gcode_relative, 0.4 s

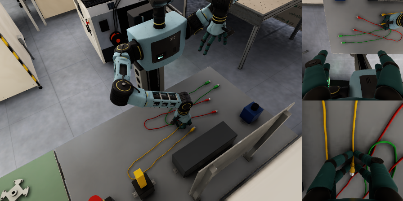R 440 -121 16, 0 -1 -100, -98 -22 0, 0, tips 18 -6 132, 19 9 132, -19 12 131, -19 -13 130. L 318 143 366, 0 0 -100, 0 -100 0, 112, tips 19 66 131, 19 -66 131, -19 -66 131, -19 66 131. Base. Camera 846 -512 966, -54 28 -79, 53 84 -6

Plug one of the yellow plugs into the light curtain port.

T1 G91 G1 X1.4 Y-41.9 Z41.5 A-0.1 B-0.1 C-9.8 S0.0
T1 M100 (thumb) 0.0 5.8 -4.1
T1 M100 (index) 0.0 -6.6 -7.1
T1 M100 (middle) 0.0 -6.6 -6.2
T1 M100 (ring) 0.0 7.2 -5.3
T2 G91 G1 X0.1 Y0.3 Z-0.1
